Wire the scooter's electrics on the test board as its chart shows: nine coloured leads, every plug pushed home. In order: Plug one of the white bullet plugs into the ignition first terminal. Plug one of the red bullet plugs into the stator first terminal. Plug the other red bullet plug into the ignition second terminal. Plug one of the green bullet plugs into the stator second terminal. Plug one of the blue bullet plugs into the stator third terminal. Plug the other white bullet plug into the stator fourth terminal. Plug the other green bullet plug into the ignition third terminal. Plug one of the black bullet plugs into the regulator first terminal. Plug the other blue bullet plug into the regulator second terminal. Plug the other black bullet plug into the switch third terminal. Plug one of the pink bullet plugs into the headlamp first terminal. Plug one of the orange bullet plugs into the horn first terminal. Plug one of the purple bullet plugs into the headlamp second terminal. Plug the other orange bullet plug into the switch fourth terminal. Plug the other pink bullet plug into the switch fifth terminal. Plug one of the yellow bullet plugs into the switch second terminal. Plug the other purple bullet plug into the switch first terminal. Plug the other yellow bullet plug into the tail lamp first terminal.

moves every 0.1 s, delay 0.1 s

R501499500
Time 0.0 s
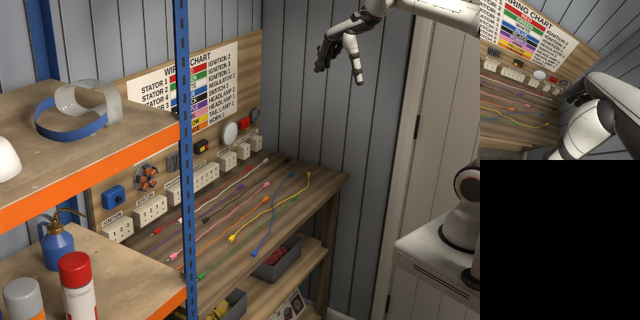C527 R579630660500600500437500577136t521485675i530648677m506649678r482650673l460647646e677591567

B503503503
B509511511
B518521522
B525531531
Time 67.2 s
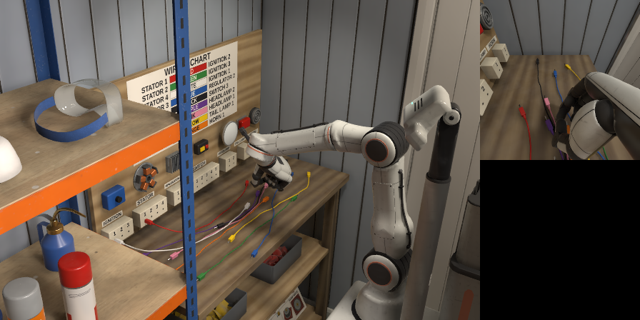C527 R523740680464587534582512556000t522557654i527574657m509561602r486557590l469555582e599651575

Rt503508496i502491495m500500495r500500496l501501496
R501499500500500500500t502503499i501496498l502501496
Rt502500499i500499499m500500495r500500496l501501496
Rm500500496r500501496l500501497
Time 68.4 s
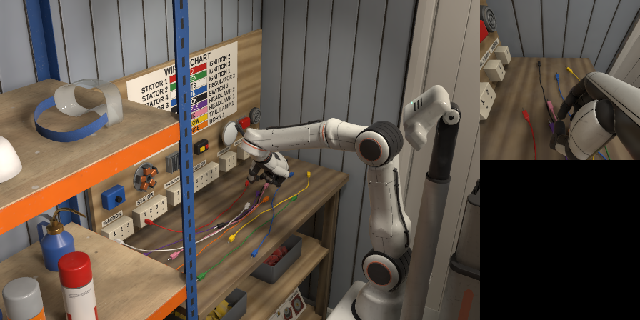C527 R521738685468589534583509554000t524551654i526581656m509562598r486558588l469557579e594652579

R482517531501504494500t500497501m500500503r500500503l500500502
R486517525501503496500m500500503r500499502l500500502
R491517517501502498500t500501500m500500503r500499502l501500502
R496512509m500500503l501500502
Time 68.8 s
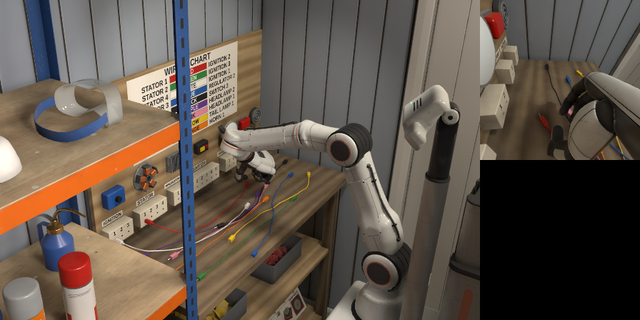C527 R513745698479591536587501549012t524543655i525590656m509562602r486558593l469556582e579660592

Rm500500503l501500502
R500499500l500499502
hold
hold
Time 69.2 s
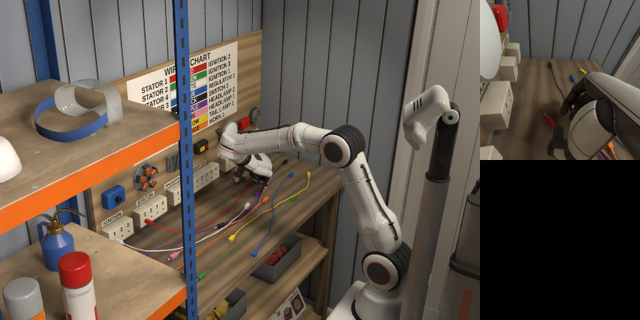C527 R512748700480591537588500548011t524544655i525590656m509562605r486557594l470556584e576662594

R503496499500498500500
R507491499500494500500
R512488500501488500500
R516491500500483500500
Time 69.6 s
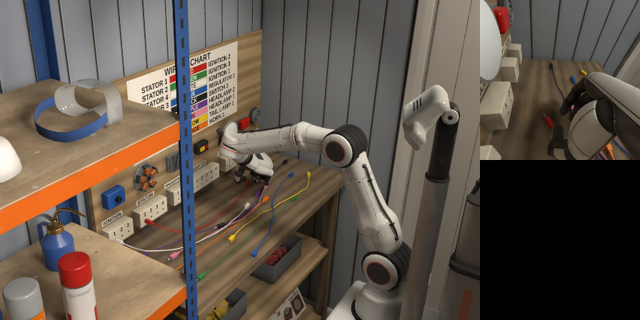C527 R513747700478591536586500552011t524544655i525590656m509562605r486557594l469555585e578660593

R522494500500479500500
R525496499500476500500
R527496499500474501500
R526496499500475501500
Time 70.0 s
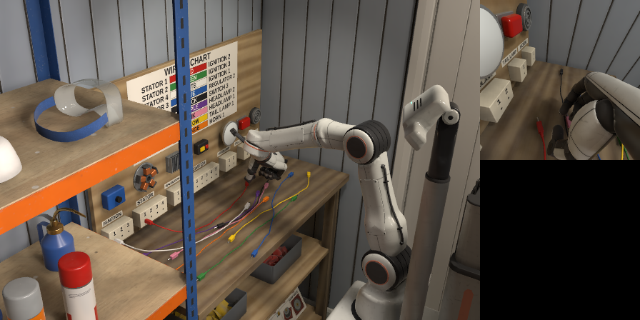C527 R521744700469591528566500575011t524544655i525590656m509562605r486557594l469555585e592654585

R523496499500478500500
R519496499500481500500
R514496500500486500500
R510495500500491500500
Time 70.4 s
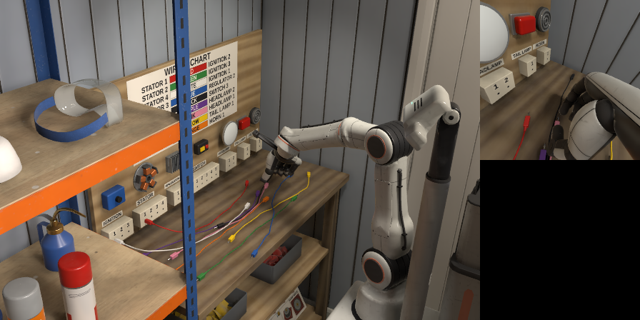C527 R530743699461591515536500593011t524544655i525590656m509562605r486557594l469555585e603651577

R505496500500495500500
R502497500
hold
hold
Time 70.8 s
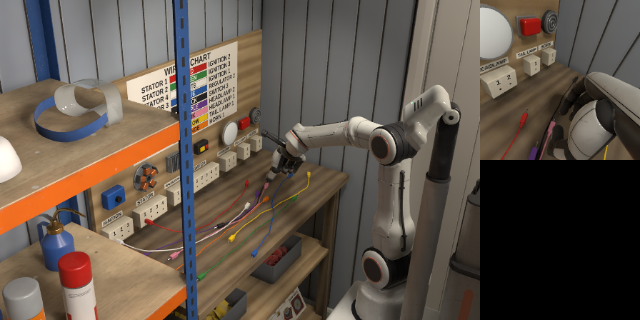C527 R532742699459591511527500596011t524544655i525590656m509562605r486557594l469555585e605651575

R500500500500501500500
R497500499500504500500
R494500499500508500500
R489500499501513500500
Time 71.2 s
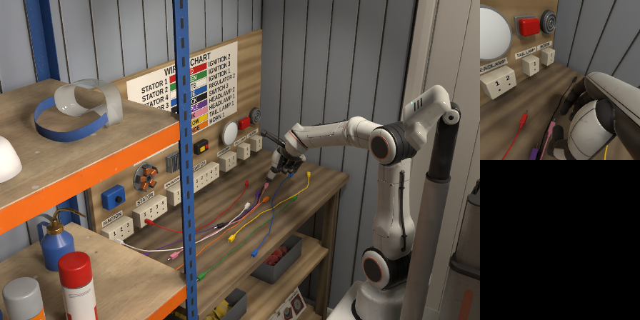C527 R532742699460591512530500595011t524544655i525590656m509562605r486557594l469555585e605651576

R484501498501517500500
R479501498500522500500
R477502498500525500500
R475503498501525500500
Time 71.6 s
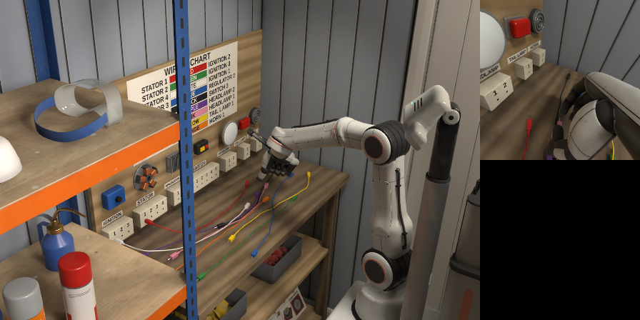C527 R526742699464590522553500585011t524544655i525590656m509562605r486557594l469555585e599652580

R476504499500523500500
R479506500500521500500
R482508500500517499500
R487511502500512500500
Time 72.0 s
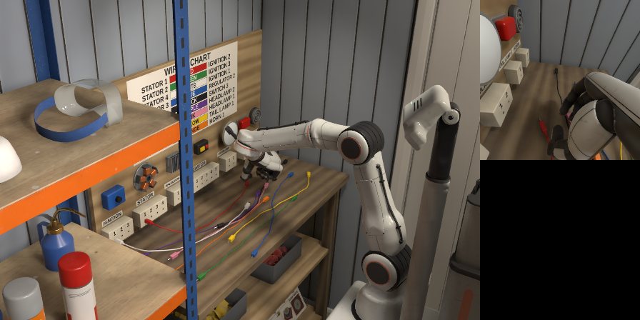C527 R516744699474590534579500561011t524544655i525590656m509562605r486557594l469555585e585657589

R491512503500508500500
R496508502
hold
hold
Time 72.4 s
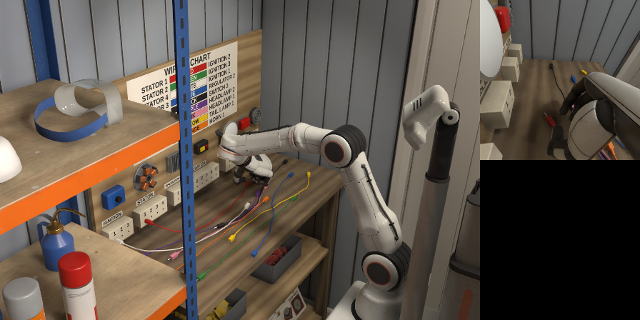C527 R512748700479590538587499550011t524544655i525590656m509562605r486557594l469555585e576661594

hold
R500500505
R499501510499500500500
R498503511
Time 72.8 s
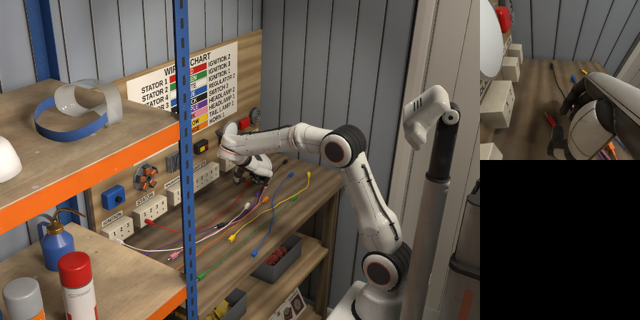C527 R512748701479590538586499550011t524544655i525590656m509562605r486557594l469555585e576662594

R498505509
R499507507500500501500
R500509504
R500509502
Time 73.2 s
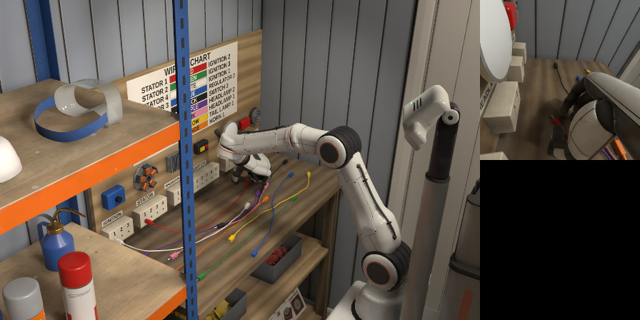C527 R511751705479591536587500550011t524544655i525590656m509562605r486557594l469555585e574664597

R501506500
R501504499
R501502499
R500501500
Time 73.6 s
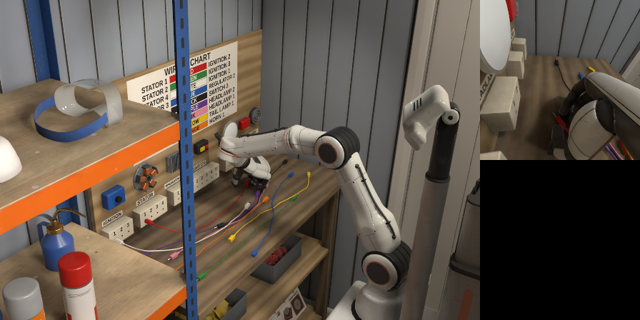C527 R511754706479591536587500550011t524544655i525590656m509562605r486557594l469555585e573665598

hold
hold
hold
Rt500504500i500497500
hold
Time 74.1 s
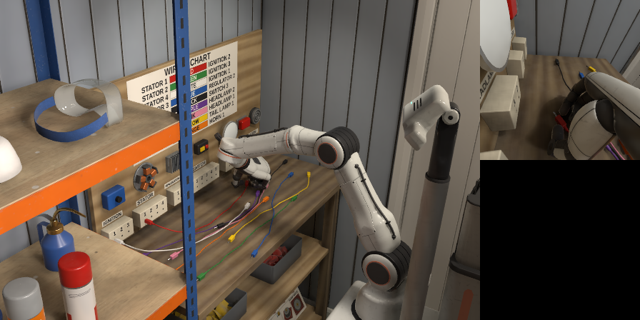C527 R511755706479591536586500550011t524544655i525590656m509562605r486557594l469555585e573665598

Rt500504500i500497500
Rt500503500i500497500
Ri500496500
Rt500502500
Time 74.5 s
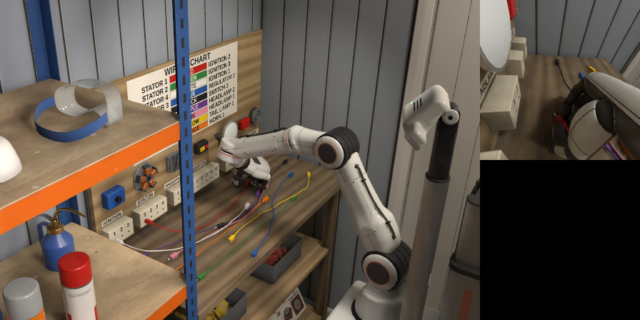C527 R511755706479591536586500550005t524549655i525587657m509562605r486557594l469555585e573665598

Rt500503500i501495500
Rt500499500i500500499
Rt501502498i501497498m500500499r500500499l501500499
Rt501505497i501494497m500499495r500500496l501501496
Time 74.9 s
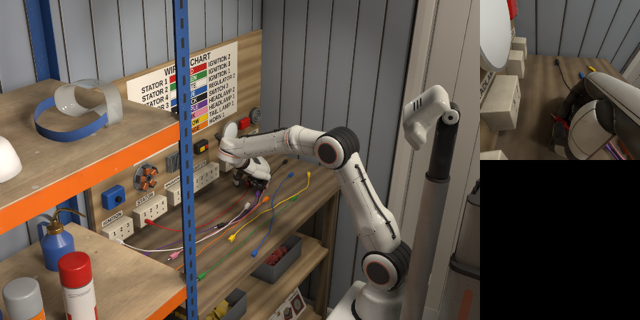C527 R511755706479591536586500550002t524549655i525584657m509562605r486557594l469555585e573665598

Rt501508497i501492497
Rt500505498i500495498m500500495r500500496l501501496
Rt500505498i500496498m500500495r500500496l501501496
Ri501495498r500500496
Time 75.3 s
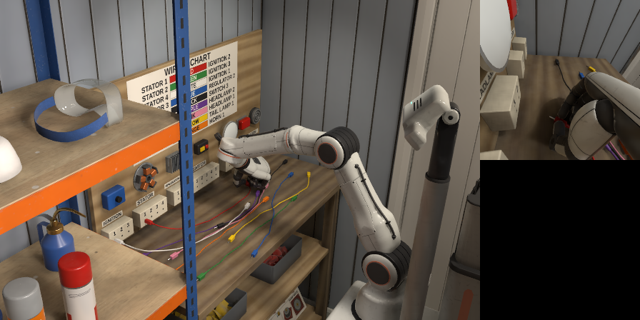C527 R511755706479591536586500550000t525552653i526581655m509562600r486557589l470556580e573665598

Rt501506498m500500496r500501496l500501497
Rm500500496r499501496l500501497
R501500499i501494498m500500496r499501496l500501497
R506498496t502511495i502490495m500501496r499501497l500501497
